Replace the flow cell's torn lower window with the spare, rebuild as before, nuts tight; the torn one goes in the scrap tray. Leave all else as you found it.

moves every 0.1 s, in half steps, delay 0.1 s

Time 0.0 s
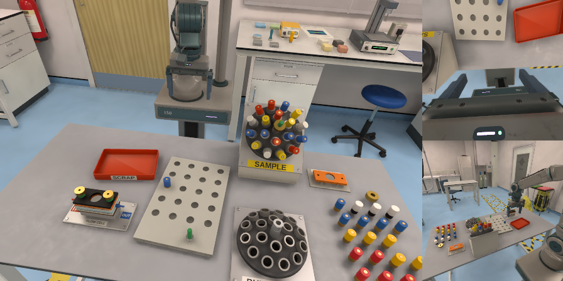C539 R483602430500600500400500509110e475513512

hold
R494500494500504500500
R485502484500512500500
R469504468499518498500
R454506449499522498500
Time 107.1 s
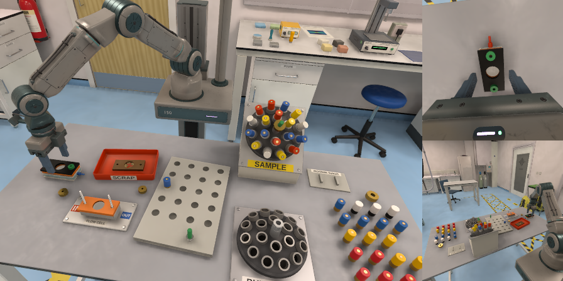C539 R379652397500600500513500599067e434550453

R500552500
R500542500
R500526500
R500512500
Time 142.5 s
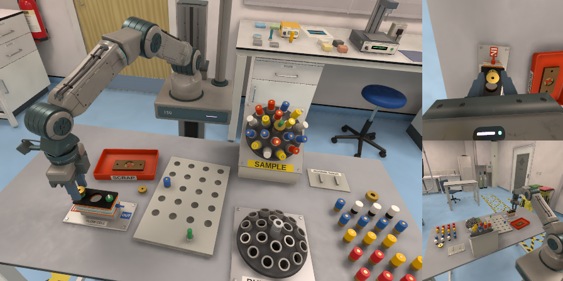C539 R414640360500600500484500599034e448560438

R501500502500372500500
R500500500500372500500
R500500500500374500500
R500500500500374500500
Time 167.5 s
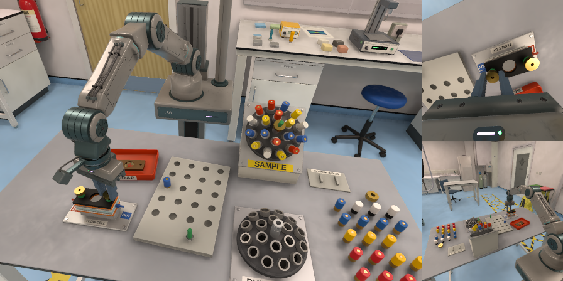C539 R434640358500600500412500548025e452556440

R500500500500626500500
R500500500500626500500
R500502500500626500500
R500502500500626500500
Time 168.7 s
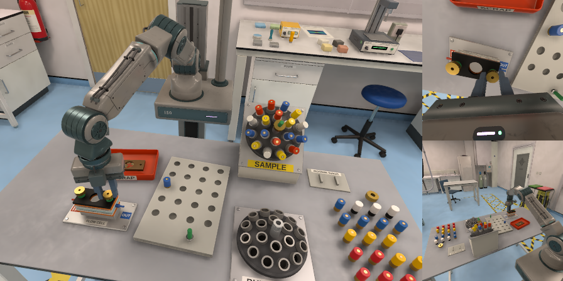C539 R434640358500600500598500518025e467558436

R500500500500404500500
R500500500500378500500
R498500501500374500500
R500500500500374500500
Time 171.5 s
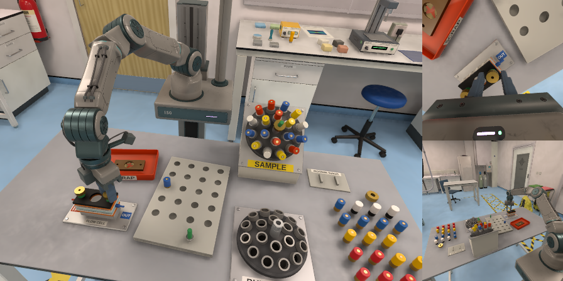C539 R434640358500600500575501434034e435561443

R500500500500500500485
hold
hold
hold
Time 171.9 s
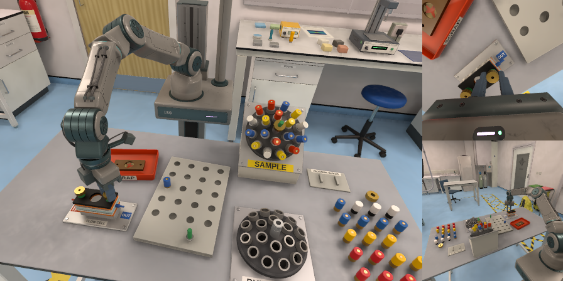C539 R434640358500600500575500434024e435561443

R500500500500508500500
R500500500500550500493
R500500500500596500500
R500500500500622500500
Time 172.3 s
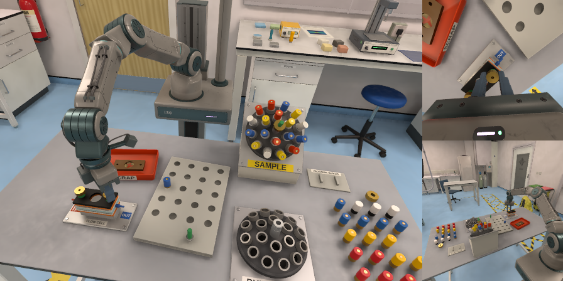C539 R434640358500600500558500419024e436561443

R500500500500626500500
R500500500500626500500
R500500500500626500500
R500500500500626500500
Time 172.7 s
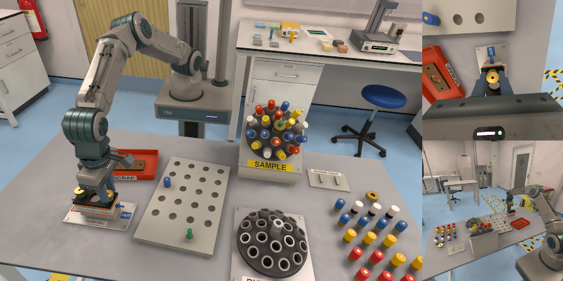C539 R434640358500600500473500404024e441559442

R500500500500626500500e519494497
R500500500500626500500
R500500500500628500500
R500500500500628500500
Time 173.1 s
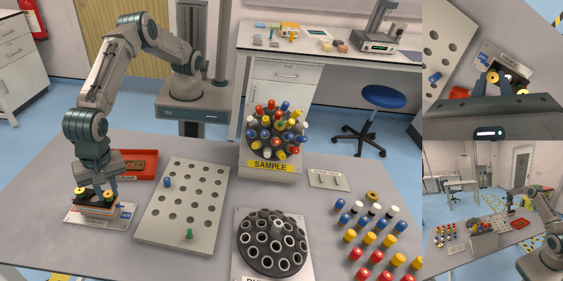C539 R434640358500600500408500461024e446557441

R500500500500626500500
R500500500500626500500
R500500500500626500500
R500500500500626500500
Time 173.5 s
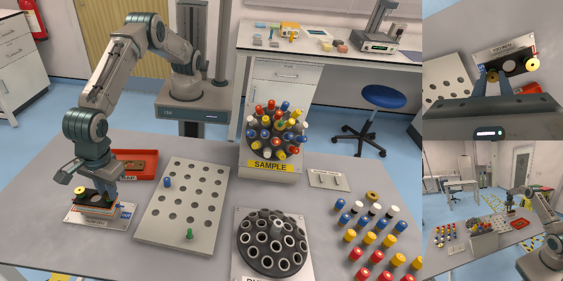C539 R434640358500600500412499548024e452556440

R500500500500626500500
R500502500500628500500
R500502500500628500500
R500502500500626500500
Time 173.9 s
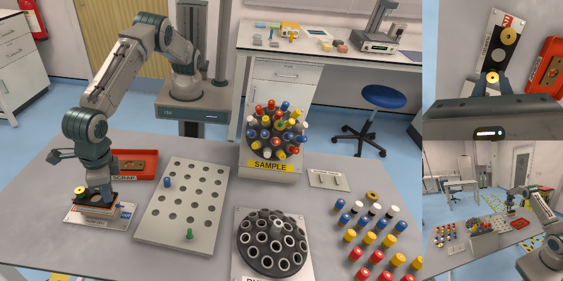C539 R434640358500600501483499598024e457556439

R500502500500626500500
R500502500500626500500
R500502500500626500500
R500502500500626500500
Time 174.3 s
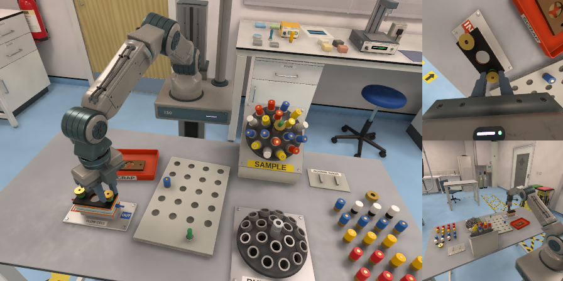C539 R434640358500600500566500575024e463557437

R500502500500618500500
R500502500500578500500
R500502500500524500510
R500502500500458500500
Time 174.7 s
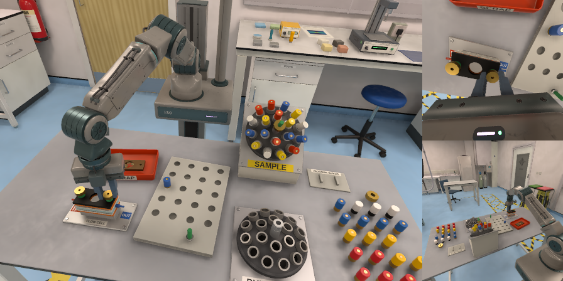C539 R434640358500600500598500518027e467558436

R498500501501408502500
R498498501501382502500
R500498500500378500500
R500500500500378500500
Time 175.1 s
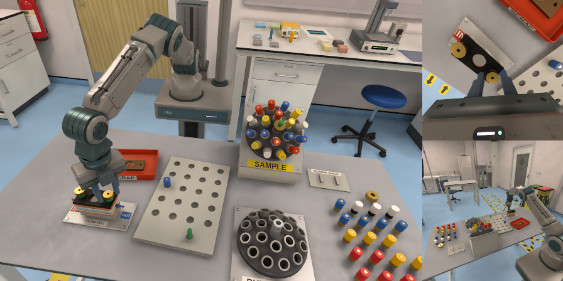C539 R434640358499600501569500573034e465558437

R500498500500378500500
R500498500500378500500
R500500500500378500500e465496509
R500500500500378500500
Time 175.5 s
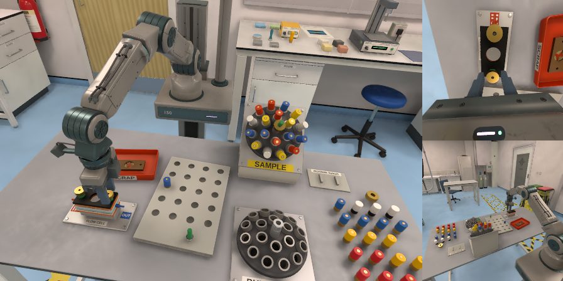C539 R434640358499600500489500599034e459556438

R498500501500378500500
R500500500500378500500
R500500500500378500500
R500500500500378500500
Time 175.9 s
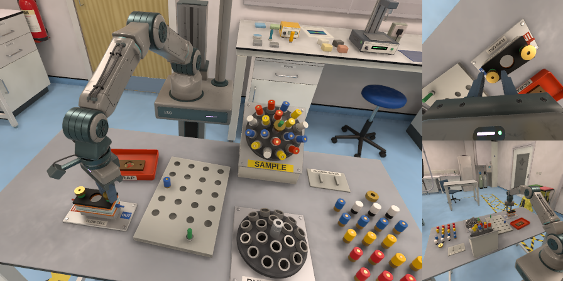C539 R434640358500600500417500556034e453556440

R500500500501378502500
R500500500501378502500
R500500500500378500500
R500500500500378500500
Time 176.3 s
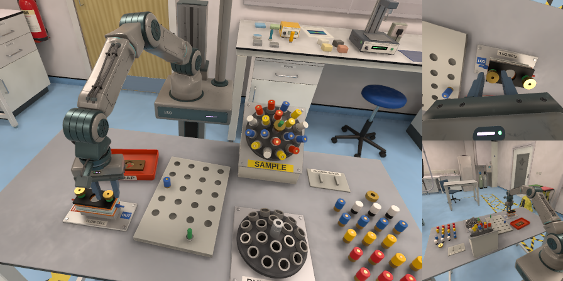C539 R434640358499600500404499473034e448557441

R499500503500378500500
R500500500500378500500
R500500500500378500500
R500500500500378500500
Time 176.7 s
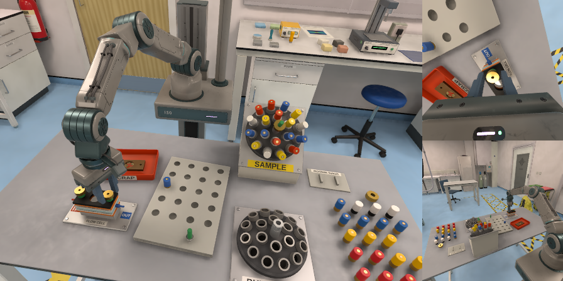C539 R434640358500600500458500409034e443558442

R500500500500378500500
R500500500500378500500
R500500500500386500500
R500500500500426500500
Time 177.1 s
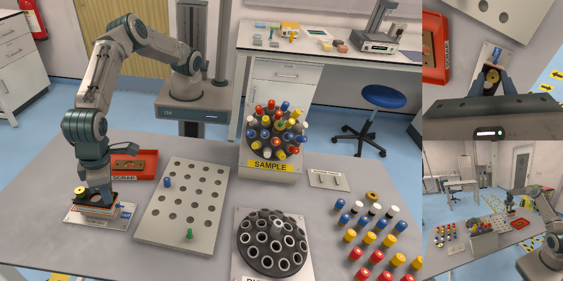C539 R434640358500600501542501409034e438560443

R500498500498478501483
R500500500500542500500
R501498502500592500500
R501500502500618500500e518490498
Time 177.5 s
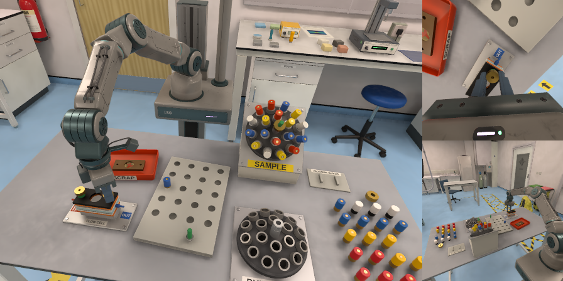C539 R434640358500600500543500410024e437561443

R501500502500624500500
R500500500500622500490
R500500500500622500500
R500500500500622500500
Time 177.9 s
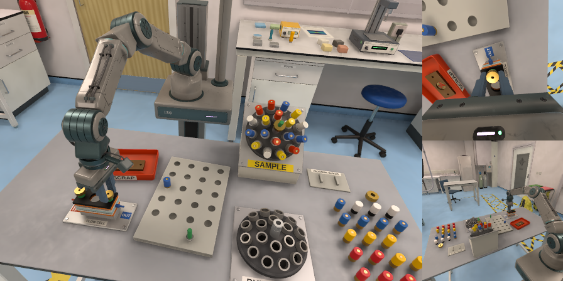C539 R434640358500600500460500409024e441559442

R500500500500622500500
R500500500500622500500
R500500500500622500500
R500500500500622500500
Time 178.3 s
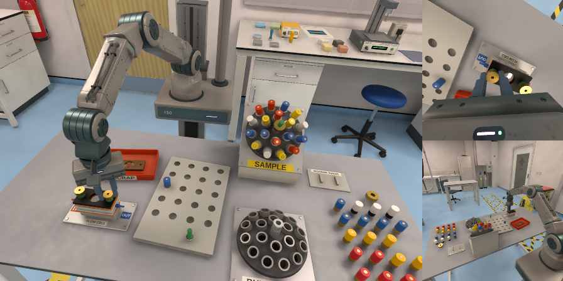C539 R434640358499600500404500472024e447557441

R500500500500622500500
R500500500500622500500
R500500500500622500500
R500500500500622500500
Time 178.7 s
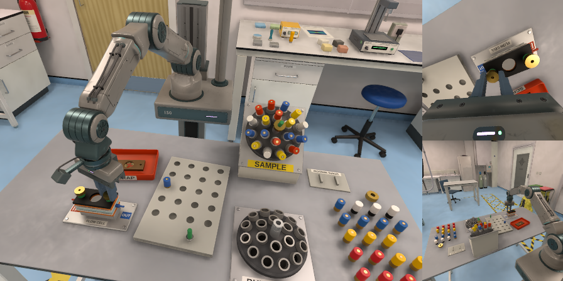C539 R434640358499600501416499555024e452556440

R500500500500624500500
R500500500500624500500
R500500500500618500500
R500500500500476500500
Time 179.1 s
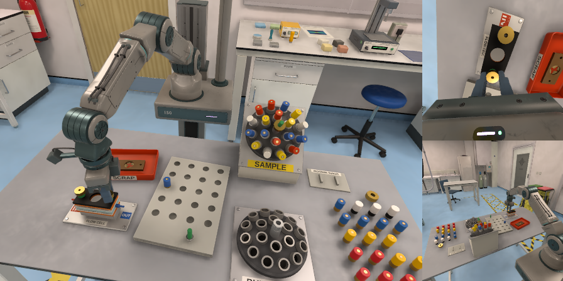C539 R434640358500600501487499599024e458556439

hold
hold
hold
hold
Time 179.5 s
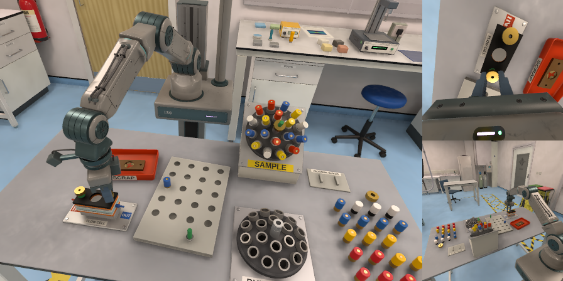C539 R434640358500600501468499595023e458556439

R497500499500522500500
R497500499498544501500
R497500499498538501500
R497500499498518501500
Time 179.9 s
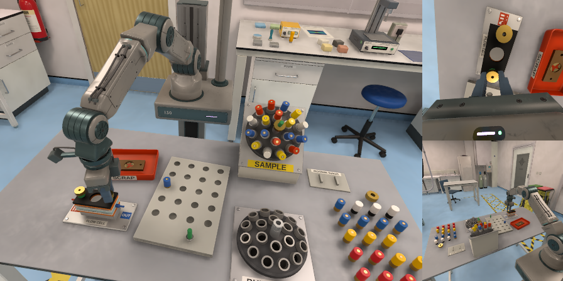C539 R434640358500600501484499599023e458556438

hold
hold
R497500499500504500510
R497500499500502500509
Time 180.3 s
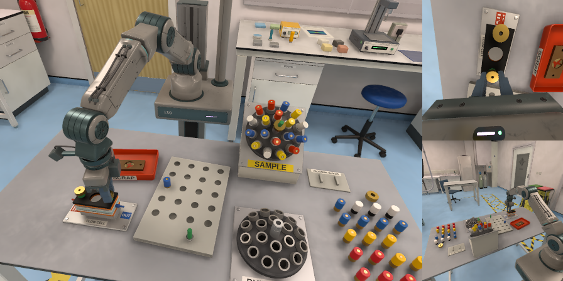C539 R434640358500600501487499599023e459556438

hold
hold
R503496501498502501500
R503486501
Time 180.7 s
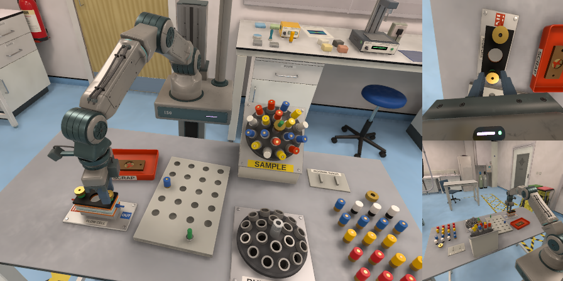C539 R433640358500600501488499599032e458557438

R501472502500502500500
R500452500
R500436500
R500424500
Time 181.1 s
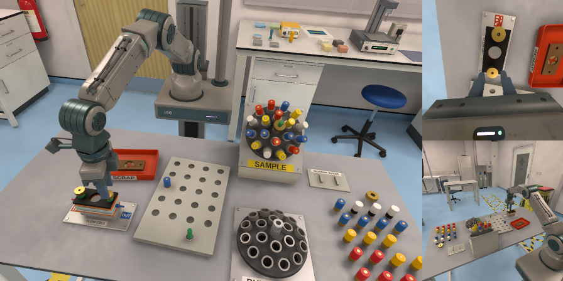C539 R434633358499600500489500599032e459555439

R500424500
R498440501
R500458500
R500478500
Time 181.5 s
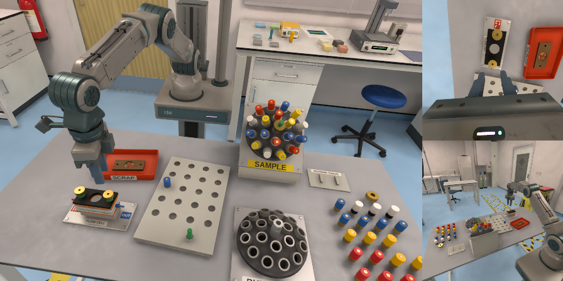C539 R434620358499600500489500599032e459552442

hold
hold
hold
hold
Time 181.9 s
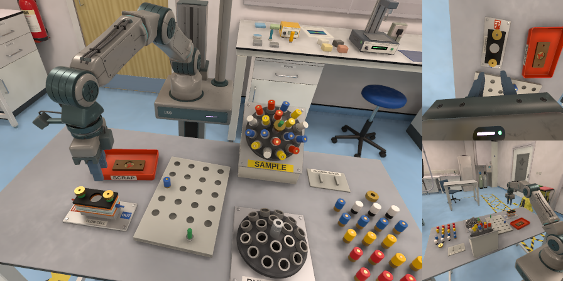C539 R434618358499600500489500599032e459551442

hold
hold
hold
hold
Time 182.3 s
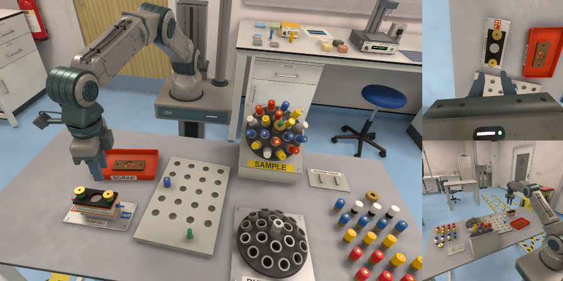C539 R434618358499600500489500599032e459551442

hold
hold
hold
hold
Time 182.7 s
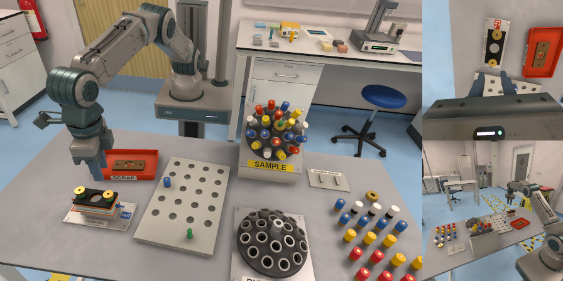C539 R434618358500600500489500599032e459551442

done
